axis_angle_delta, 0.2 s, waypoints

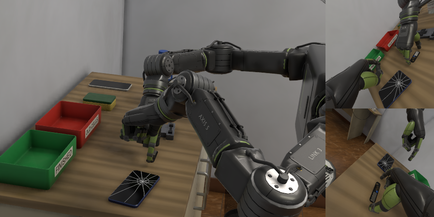R 464 28 23, -1 1 -100, 0 100 1, 55, tips 15 -1 124, 15 95 125, 6 44 75, -10 40 66, -21 39 60. L 462 202 107, 12 -6 -99, -90 41 -13, 0, tips 33 -78 95, 29 -110 121, 5 -41 64, -10 -37 58, -22 -37 54. Camera 260 1212 617, 14 -92 -37, -98 -18 7

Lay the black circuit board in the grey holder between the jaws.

right position: 0.0 0.1 -0.5; gripper: 5.5; thumb: 0.0 0.0 0.0; index: 0.0 0.0 0.0; middle: 0.0 0.0 0.0; ring: 0.0 0.0 0.0; little: 0.0 0.0 0.0
left position: 0.0 0.0 0.0; thumb: 0.0 -0.1 0.0; index: -0.1 0.0 0.0; middle: 0.0 0.0 0.0; ring: 0.0 0.0 0.0; little: 0.0 0.0 0.1
